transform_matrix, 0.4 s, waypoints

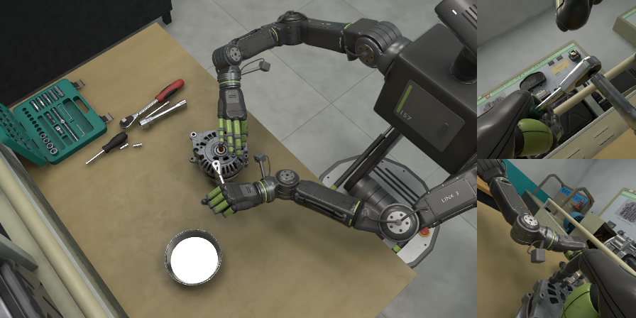R 434 -325 874, 26 38 -89, 49 74 46, 96, tips 17 -31 114, 22 72 129, 4 133 117, -16 136 106, -38 125 83. L 641 -217 877, 85 -26 -46, -43 17 -89, 0, tips 24 -67 106, 21 -45 62, 6 -40 64, -10 -39 62, -18 -34 50. Camera 855 181 1968, -30 -37 -88, -76 65 -1
right matrix: -0.830 0.492 0.264 0.434 0.558 0.738 0.379 -0.325 -0.008 0.462 -0.887 0.874; gripper: 0.096; thumb: 0.017 -0.031 0.114; index: 0.022 0.072 0.129; middle: 0.004 0.133 0.117; ring: -0.016 0.136 0.106; little: -0.038 0.125 0.083
left matrix: -0.309 -0.425 0.851 0.641 -0.950 0.171 -0.260 -0.217 -0.035 -0.889 -0.457 0.877; gripper: 0.000; thumb: 0.024 -0.067 0.106; index: 0.021 -0.045 0.062; middle: 0.006 -0.040 0.064; ring: -0.010 -0.039 0.062; little: -0.018 -0.034 0.050

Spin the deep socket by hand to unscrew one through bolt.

right matrix: -0.830 0.492 0.264 0.434 0.558 0.738 0.379 -0.324 -0.008 0.461 -0.887 0.874; thumb: 0.017 -0.032 0.114; index: 0.022 0.075 0.129; middle: 0.004 0.133 0.118; little: -0.039 0.125 0.083
left matrix: -0.309 -0.427 0.850 0.640 -0.951 0.164 -0.263 -0.218 -0.027 -0.889 -0.456 0.879; thumb: 0.026 -0.084 0.090; index: 0.020 -0.040 0.060; ring: -0.011 -0.041 0.058; little: -0.016 -0.036 0.049
